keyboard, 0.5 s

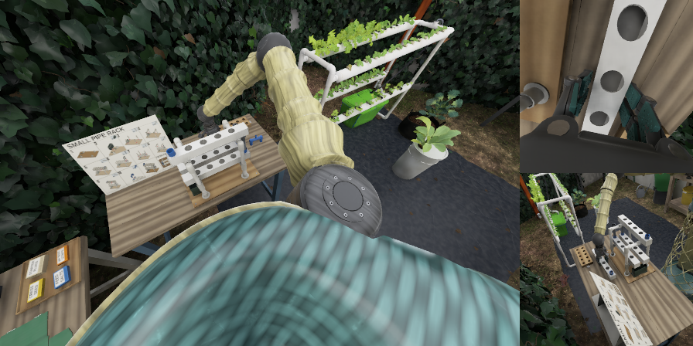R -286 809 764, 0 100 0, -55 0 83, 56. Base. Camera 853, 0 83 56, 100 1 0

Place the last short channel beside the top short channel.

> r7 x20
